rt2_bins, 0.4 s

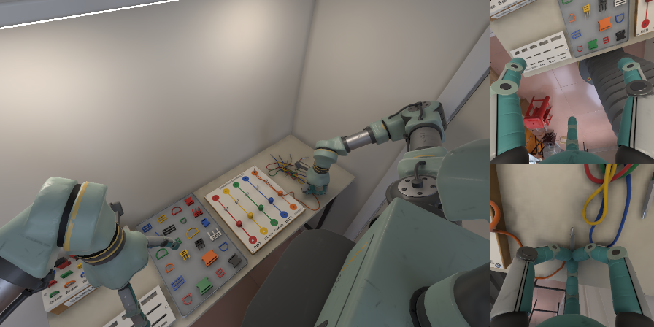R 287 -468 760, 0 0 -100, -46 -89 0, 0, tips 0 -10 133, 8 4 132, -4 3 133. L 405 171 1070, 0 0 -100, 0 -100 0, 142, tips 0 82 147, 71 -41 147, -71 -41 147. Base. Camera 159 149 1537, 43 -54 -73, -78 -62 -1

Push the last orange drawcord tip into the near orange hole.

0 128 128 154 128 128 128 255 128 128 128 128 128 128 128 128 128 128 128 128 128 128 128 0 128 128 128 128 128 128 128 128 128 128 128 128
